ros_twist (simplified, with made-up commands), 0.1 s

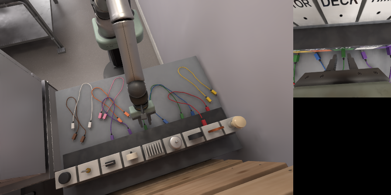R 725 45 66, 48 1 -88, 3 -100 0, 32. Camera 873 6 804, -35 10 -93, 29 96 0

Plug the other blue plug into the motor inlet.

twist: {linear: {x: -0.018, y: 0.101, z: 0.036}, angular: {x: 0.04, y: -0.05, z: 0.62}}
gripper: {position: 0.032}
